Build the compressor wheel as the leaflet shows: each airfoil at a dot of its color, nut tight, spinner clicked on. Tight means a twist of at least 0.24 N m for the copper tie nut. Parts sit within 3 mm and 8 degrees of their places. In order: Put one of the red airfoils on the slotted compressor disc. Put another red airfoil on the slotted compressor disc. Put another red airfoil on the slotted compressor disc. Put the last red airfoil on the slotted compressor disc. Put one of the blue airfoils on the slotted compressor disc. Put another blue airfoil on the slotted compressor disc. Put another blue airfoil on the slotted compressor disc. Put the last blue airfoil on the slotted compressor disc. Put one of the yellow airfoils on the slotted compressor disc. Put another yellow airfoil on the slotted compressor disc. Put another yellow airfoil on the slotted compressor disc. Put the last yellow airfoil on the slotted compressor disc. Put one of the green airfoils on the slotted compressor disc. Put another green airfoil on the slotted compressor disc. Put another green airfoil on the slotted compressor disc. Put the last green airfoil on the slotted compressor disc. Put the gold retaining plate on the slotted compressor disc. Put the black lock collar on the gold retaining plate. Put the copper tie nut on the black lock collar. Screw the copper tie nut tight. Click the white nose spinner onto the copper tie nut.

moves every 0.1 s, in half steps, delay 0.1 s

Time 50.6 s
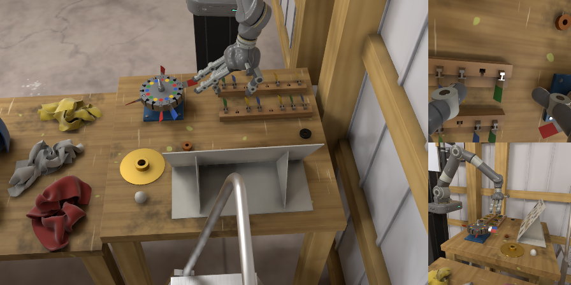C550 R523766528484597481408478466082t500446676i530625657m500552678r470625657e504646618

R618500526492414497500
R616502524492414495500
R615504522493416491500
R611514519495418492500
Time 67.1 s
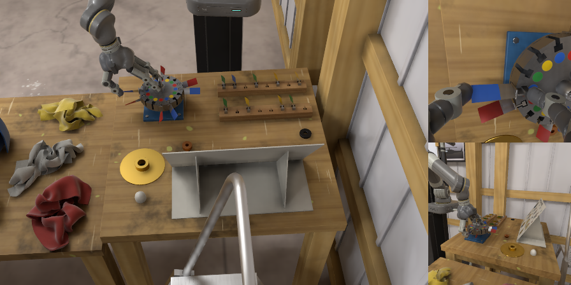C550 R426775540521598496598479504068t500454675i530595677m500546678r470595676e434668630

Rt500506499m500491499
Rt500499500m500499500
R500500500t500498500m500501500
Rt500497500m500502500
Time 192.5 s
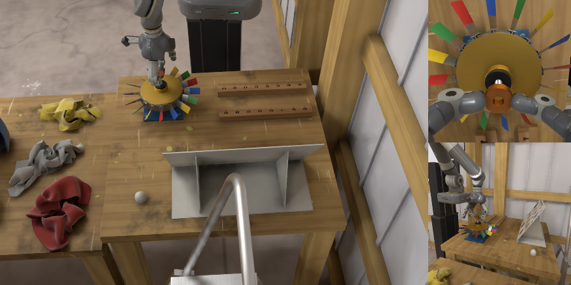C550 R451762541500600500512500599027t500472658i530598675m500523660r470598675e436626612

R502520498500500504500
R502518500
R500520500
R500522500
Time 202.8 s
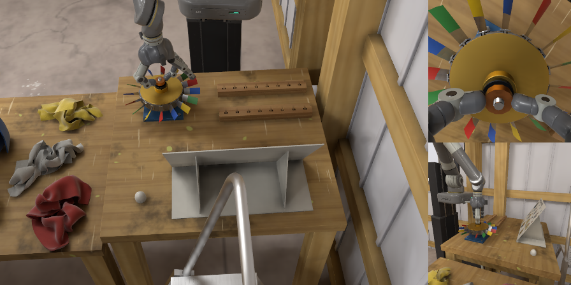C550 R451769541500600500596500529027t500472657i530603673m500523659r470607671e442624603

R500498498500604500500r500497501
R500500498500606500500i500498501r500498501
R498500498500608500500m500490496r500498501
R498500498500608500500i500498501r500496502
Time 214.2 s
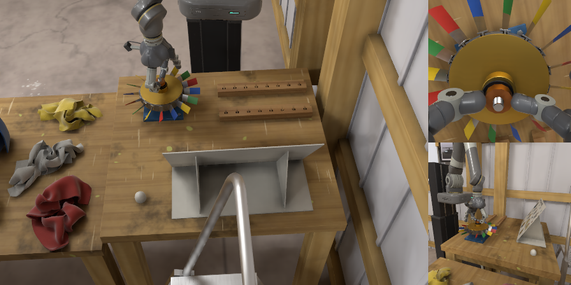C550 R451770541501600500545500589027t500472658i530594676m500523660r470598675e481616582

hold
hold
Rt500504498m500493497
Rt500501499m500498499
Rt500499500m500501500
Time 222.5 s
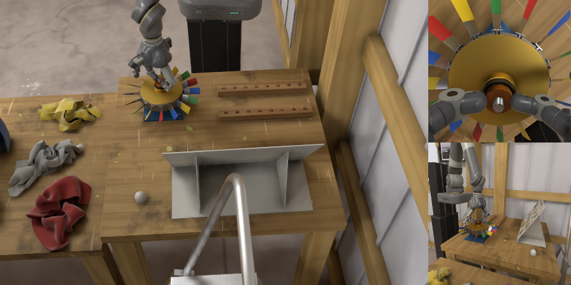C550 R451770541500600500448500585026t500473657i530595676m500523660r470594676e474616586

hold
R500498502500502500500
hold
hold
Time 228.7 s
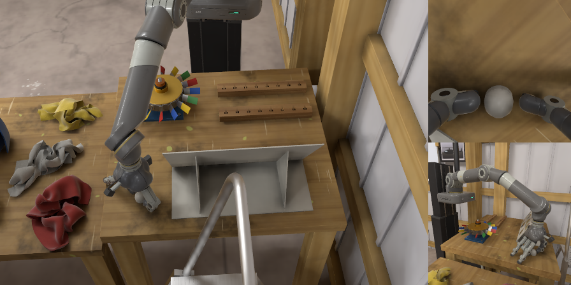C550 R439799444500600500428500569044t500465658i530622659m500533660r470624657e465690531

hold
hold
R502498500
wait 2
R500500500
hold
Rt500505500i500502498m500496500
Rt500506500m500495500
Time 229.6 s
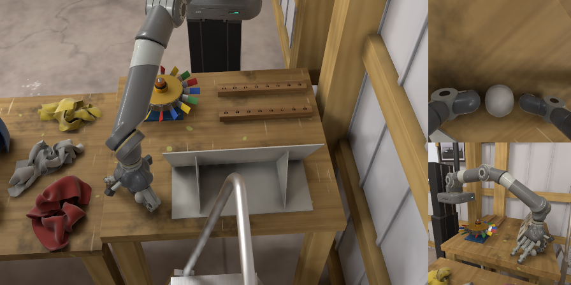C550 R439799444500600500428500569043t500466658i530622659m500532660r470624657e465689531

hold
Rt500504500i500503497m500495500
Rt500503500m500495500
hold
Rt500498500m500499500
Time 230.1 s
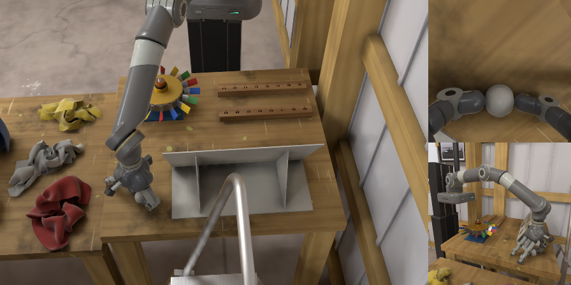C550 R439799444500600500428500569030t500472658i530621661m500526660r470624657e465689531

Rt500501499i500503498m500496498r500498502
Rt500504498i500499501m500492496r500494505
Rt500506497i500494505m500489495r500493506
Ri500492506m500491496r500492506
R500498500t500507498i500491507m500490497r500492506
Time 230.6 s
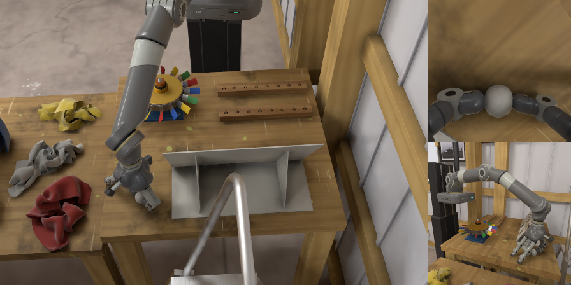C550 R439799444499600500428500569028t500472657i530619662m500523659r470619662e465689531

R500496500i500491506r500492506
R500492500i500492506r500492506
R502488498t500508497i500492505m500489496r500492505
R502482498i500493505r500492505
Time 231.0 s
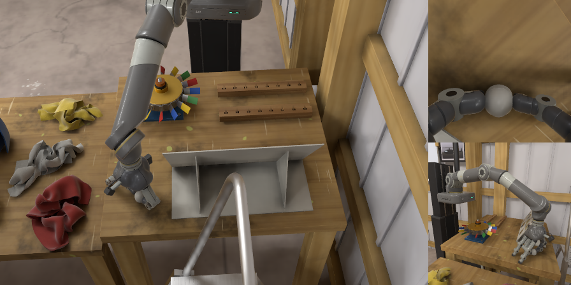C550 R439797444499600500428499569027t500472658i530611668m500524660r470611668e466688531

R500476502i500497502r500493504
R493470513i500497502r500492504e487464511
R486468529i500501499m500488495
R471468556r500494503
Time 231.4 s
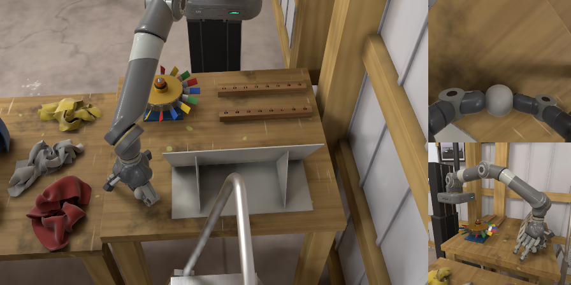C550 R438791447499600499428500569027t500473658i530603673m500524660r470600674e464680533

R463470581r500494503
R463468599
R471464608
R491462610
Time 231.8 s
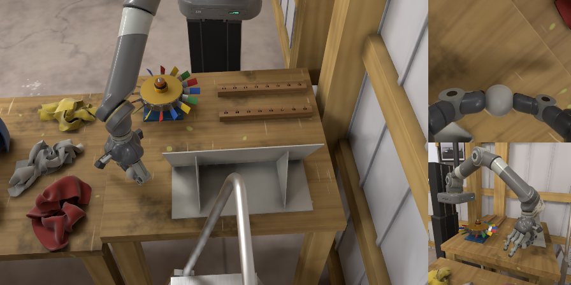C550 R431785464499600499428500569027t500473658i530603673m500524660r470595676e459658544

R509462611e501408564
R523464610e509414565
R531464609e518420566
R535464607e524426566
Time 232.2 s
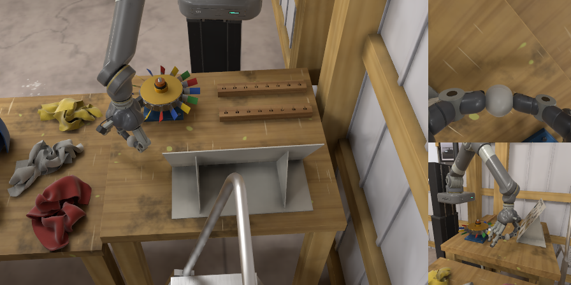C550 R434777489499600498428501569027t500473658i530603673m500524660r470595676e461638559

R537464608e526430568
R537464608e528436571
R535464605e530442573
R533464603e532446573
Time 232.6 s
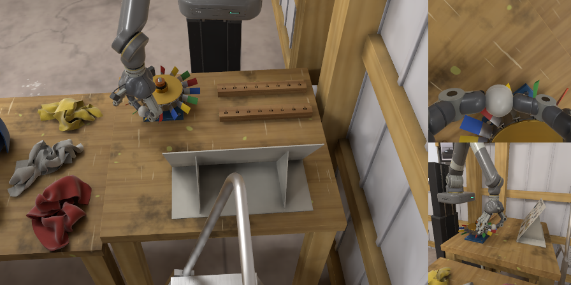C550 R442769513499600498428500569027t500473658i530603673m500524660r470595676e468623576

R532466601e534450575
R530468595
R527474583
R517490558
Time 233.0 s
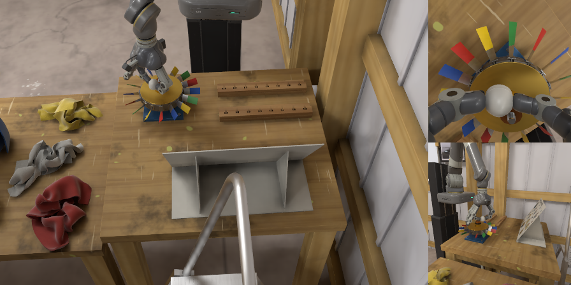C550 R449761535499600498428500569027t500473658i530603673m500524660r470595676e476613592

R510506529
R503508508
R500504502
hold
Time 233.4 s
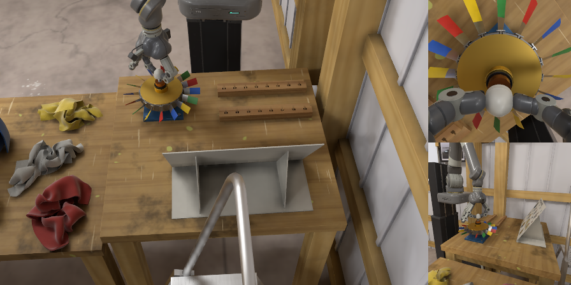C550 R451762541499600499428500569027t500473658i530603673m500524660r470595676e476612593

hold
hold
hold
R500506500
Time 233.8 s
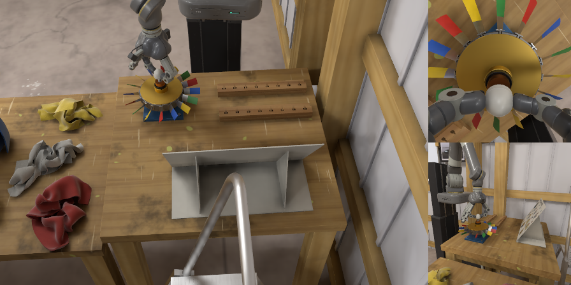C550 R451762541499600500428500569027t500473658i530603673m500524660r470595676e476613593

R500514498
R498518498
R498516500
R500514500
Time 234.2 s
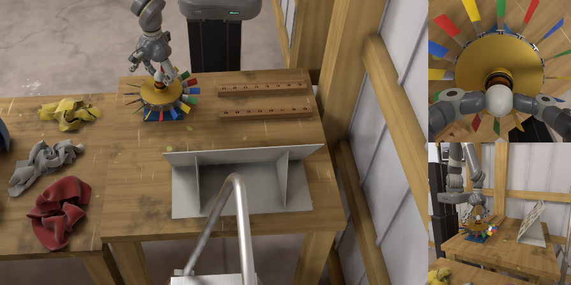C550 R451765541500600500428500569027t500473658i530603673m500524660r470595676e475614590

R500516500
R500512500
hold
hold
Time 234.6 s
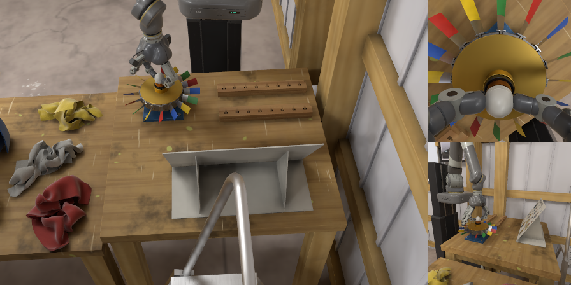C550 R451767541499600500428500569027t500473657i530603673m500524659r470595676e474615589

R498500500
R498496500
hold
hold
R498486498
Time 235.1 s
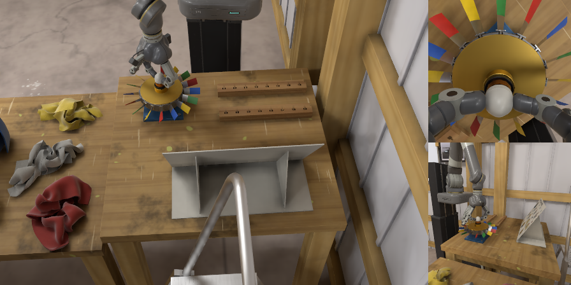C550 R451767541499600500428500569027t500473658i530603673m500524660r470595676e474614589

R498478498
R500488500
R502504502t500508497m500488495
R502510502
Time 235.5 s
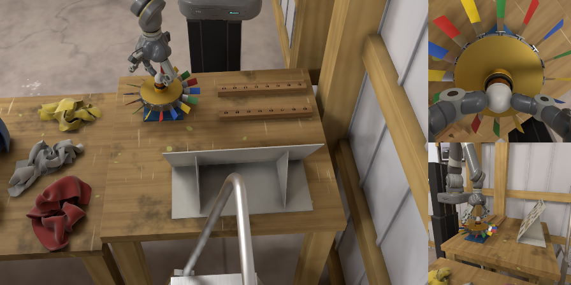C550 R451764541499600499428500569025t500474658i530603673m500523660r470595676e475614591

R502516500
R502522500500500500500
R502526502
R500526502
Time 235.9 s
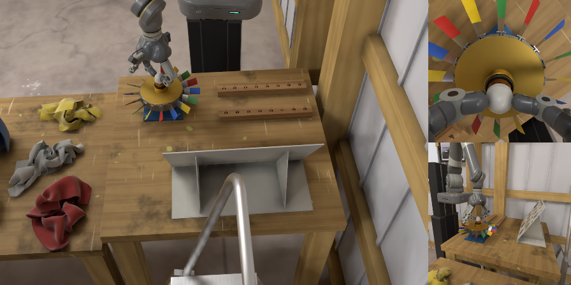C550 R451765540499600499428500569026t500474656i530603673m500524658r470595676e475614590

hold
hold
R500510502
R500498502
R500498502
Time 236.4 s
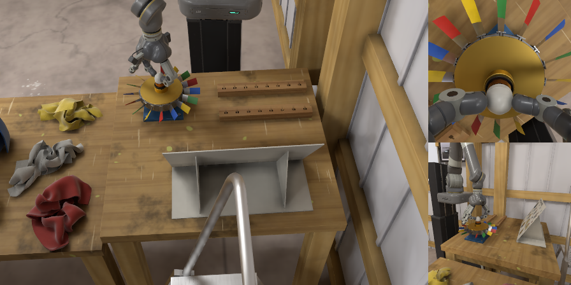C550 R451765540499600499428500569026t500474657i530603673m500523659r470595676e475614591

R502500502
hold
hold
R502490502
R502482502
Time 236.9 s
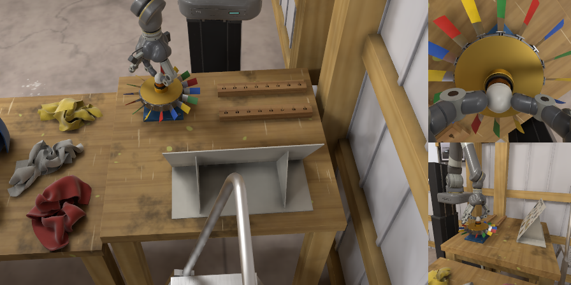C550 R451764541499600499428500569025t500474658i530603673m500523660r470595676e476613592

R502490500t500508496m500487494
R500504500
R500514498t500505498m500491496r500501499
R500520500t500502499i500508495m500495498r500505497
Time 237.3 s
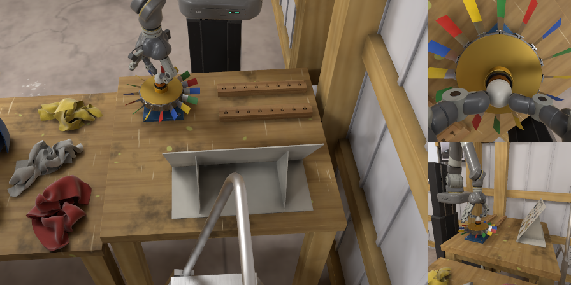C550 R451762541499600499428500569020t500476657i530603673m500520659r470595676e476613592

R500526500t500502500i500510493m500495499r500510495
R498530500i500511492r500512494
R498528500i500509494r500510494
Ri500508494r500507496
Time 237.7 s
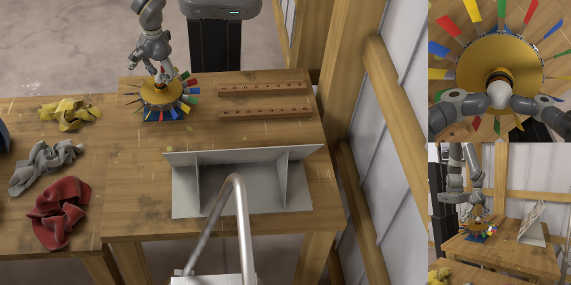C550 R451763541499600499428500569022t500476654i530610669m500522656r470606670e476613592

hold
Rr500503498
R498524500i500499500
R498512500
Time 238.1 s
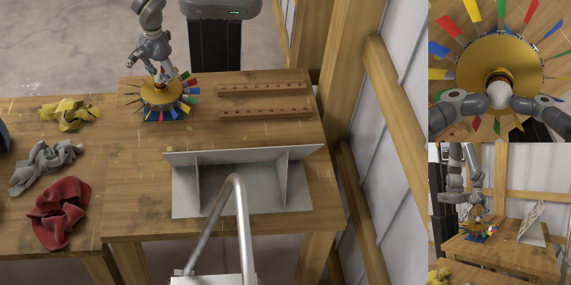C550 R451763541499600499428500569022t500476654i530616664m500522656r470610668e476613592

R498498500i500498502r500501499
R498498500i500497502
Ri500497502
R500502500i500502498r500501500
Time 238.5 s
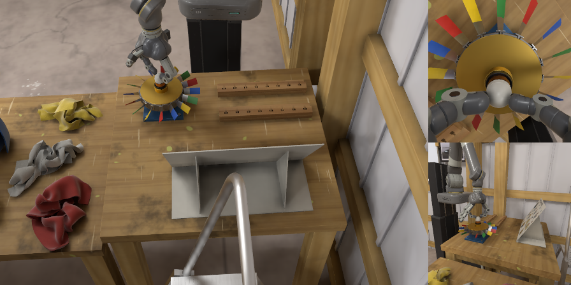C550 R451762541499600499428500569020t500476657i530613666m500520659r470611667e477613593

hold
R500500498
R500492498
R500484500t500503499m500495498
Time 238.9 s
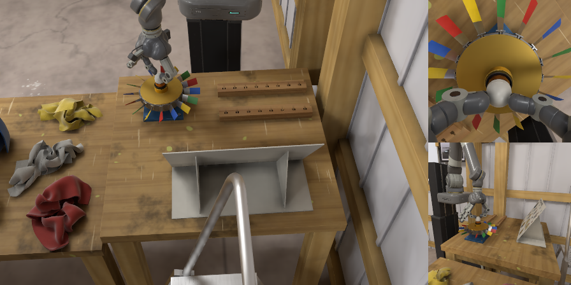C550 R451762541499600499428500569019t500477657i530612667m500519659r470612667e477612593

R500494500i500505496m500497499r500499500
R500508500t500503500i500504497m500497500r500499501
R500516500t500502501i500512490m500500502r500513490
R498518500t500504502m500503503
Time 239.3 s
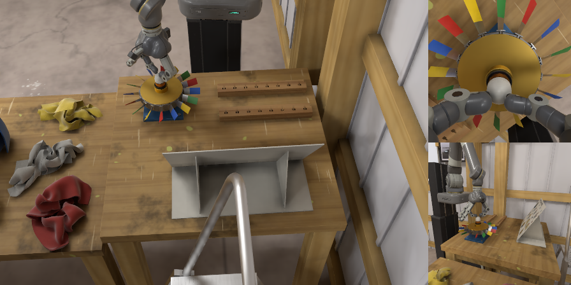C550 R451761541499600499428500569012t500479657i530613667m500515657r470612667e477612593

R500520500t500501500m500501502r500509492
R500500500t500502500i500503497m500498501r500501499
Ri500499500r500497503
Ri500499501r500492506
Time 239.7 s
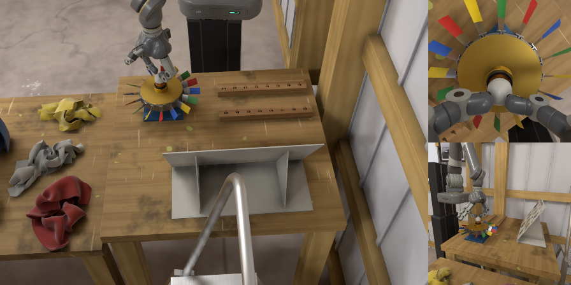C550 R451761541499600499428500569011t500481657i530619662m500515658r470623659e477612594

Rt500502500i500501500r500493505
Ri500502498
Rt500501500i500500499r500500501
Rt500500499i500499501m500499500r500503498
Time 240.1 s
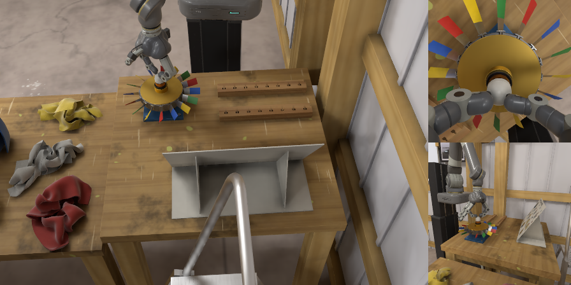C550 R451761541499600499428500569011t500481657i530617663m500515658r470616664e477612594

Rt500499500i500496504m500501500r500503498
Rt500497500m500503500
Rt500496500i500499501m500505500
Rt500493500i500503498m500508501r500502499
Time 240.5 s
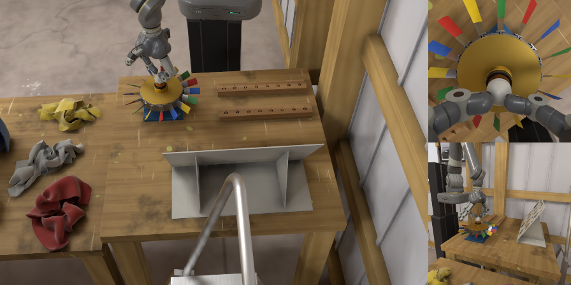C550 R451761541499600499428500569013t500479657i530613667m500516657r470618662e477612593

Rt500491501i500507494m500511502r500504497
Ri500506495r500504496
Ri500508493m500506502r500504497
Ri500509492
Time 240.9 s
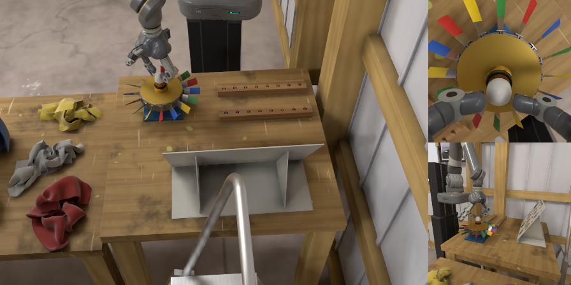C550 R451761541499600499428500569032t500471657i530616664m500527659r470621660e477612593

Ri500508493r500505496
Ri500505496
Ri500505496r500503497
Rr500501499
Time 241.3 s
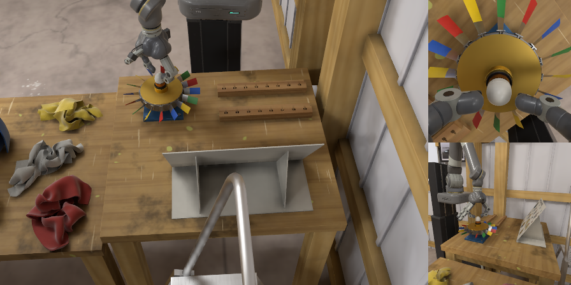C550 R451761541499600499428500569035t500469657i530623659m500528660r470624657e477612593

Ri500501499
Ri500501499
Ri500502498
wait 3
R498500500
hold
hold
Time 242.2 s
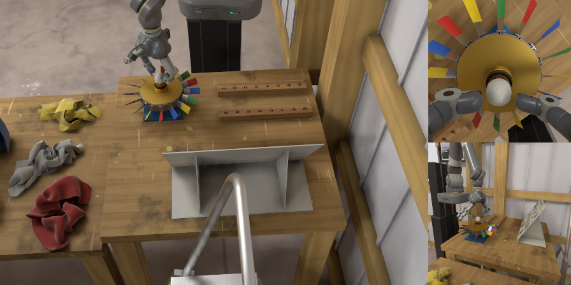C550 R451761541499600499428500569035t500469658i530623659m500528660r470625657e477612593

hold
R500472500t500495500m500506500
R500438500t500496500m500504500
R502408502t500492506m500512510
R500394502t500495506m500502500
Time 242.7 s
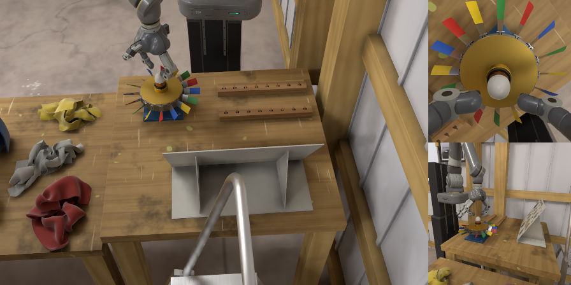C550 R451752541499600499428500569042t500466658i530623659m500532660r470625657e483609603

R500402498t500493507m500509510
R500426498t500489513m500507510
R500460498m500506510
R500488500m500504506
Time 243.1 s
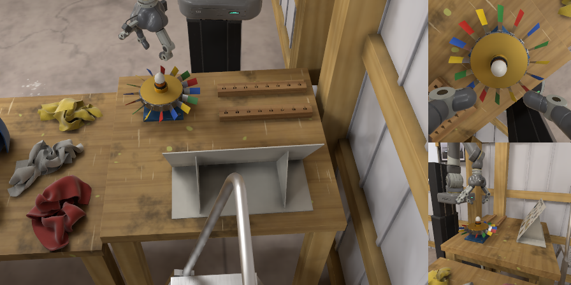C550 R451733541499600499428500569066t500454672i530623659m500544674r470625657e490607613

hold
hold
hold
hold
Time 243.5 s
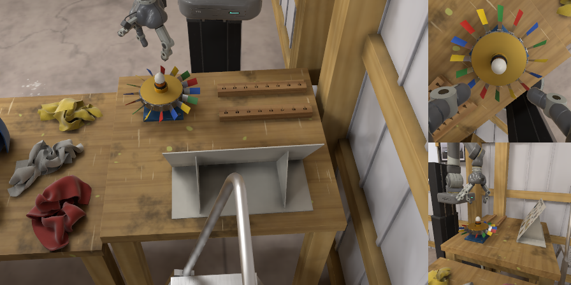C550 R451733541499600499428500569071t500451675i530623659m500546677r470625657e489607613

hold
hold
hold
hold
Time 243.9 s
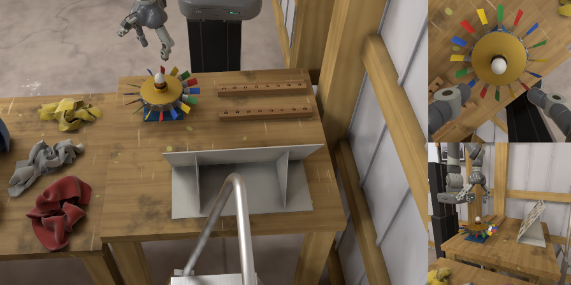C550 R451733541499600499428500569070t500452675i530623659m500546677r470625657e489607613

hold
hold
hold
hold
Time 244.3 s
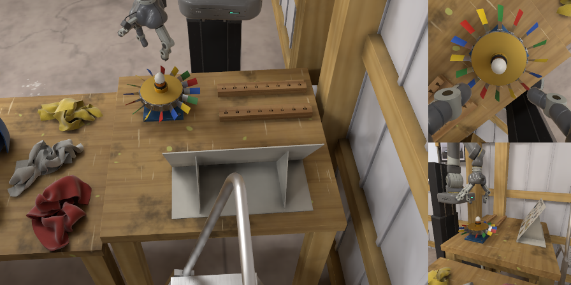C550 R451733541499600499428500569070t500452675i530623659m500546677r470625657e489607613

done
